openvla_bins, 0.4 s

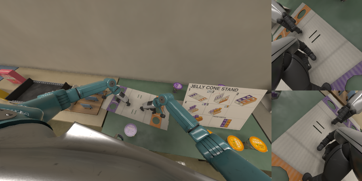R 94 162 691, 12 63 77, -94 -19 30, 40, tips 15 8 118, 15 84 118, 6 44 74. L -102 107 732, -12 55 82, -94 -34 9, 41, tips 15 -7 118, 15 -84 118, 6 -43 74. Base. Head 19 53. Camera 666, 0 -60 -80

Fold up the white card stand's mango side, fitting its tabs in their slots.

129 134 130 129 128 128 110 128 128 128 128 128 128 128 128 128 127 134 130 128 128 128 113 128 128 128 128 127 128 128 128 128 128 128 128 128 128
